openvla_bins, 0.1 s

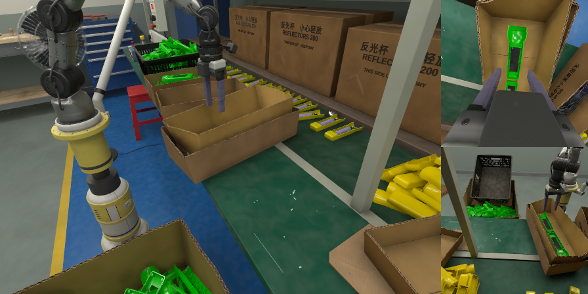R -16 -129 775, 7 84 54, -60 -40 70, 54. Camera 481, -6 -84 -54

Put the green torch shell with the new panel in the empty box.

128 123 125 128 128 128 173
